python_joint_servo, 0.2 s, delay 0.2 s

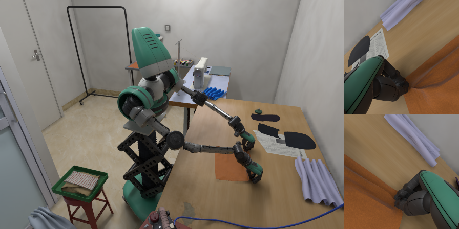R joints 63 12 -50 41 42 -48 7, 705 -126 816, 1 1 -100, 97 26 2, 0, tips 15 39 125, 22 49 125, 4 48 126, -12 47 122, -28 49 109. L joints 59 20 -62 66 25 -62 52, 653 113 816, 1 0 -100, -99 -12 -1, 0, tips 14 -39 125, 21 -46 124, 4 -49 126, -13 -46 122, -28 -49 109. Torso joints 275. Base. Camera 613 -1075 1731, -33 80 -51, 93 38 -1
right.servo_j([1.101, 0.208, -0.864, 0.724, 0.734, -0.830, 0.117])
right.gripper.move(0.000)
right.move_thumb(0.015, 0.039, 0.125)
right.move_index(0.022, 0.049, 0.125)
right.move_middle(0.004, 0.048, 0.126)
right.move_ring(-0.012, 0.047, 0.122)
right.move_little(-0.028, 0.049, 0.109)
left.servo_j([1.032, 0.354, -1.074, 1.153, 0.441, -1.087, 0.914])
left.gripper.move(0.000)
left.move_thumb(0.014, -0.039, 0.125)
left.move_index(0.021, -0.046, 0.124)
left.move_middle(0.004, -0.049, 0.126)
left.move_ring(-0.013, -0.046, 0.122)
left.move_little(-0.028, -0.049, 0.109)
torso.move(0.275)
base.move(0.000, 0.000, 0.000)

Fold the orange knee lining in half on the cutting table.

right.servo_j([1.095, 0.230, -0.862, 0.778, 0.725, -0.862, 0.140])
right.move_thumb(0.017, 0.059, 0.118)
right.move_index(0.020, 0.037, 0.120)
right.move_middle(0.004, 0.042, 0.123)
right.move_ring(-0.012, 0.048, 0.122)
left.servo_j([1.035, 0.369, -1.067, 1.189, 0.447, -1.116, 0.914])
left.move_thumb(0.017, -0.060, 0.116)
left.move_index(0.020, -0.039, 0.121)
left.move_middle(0.005, -0.042, 0.122)
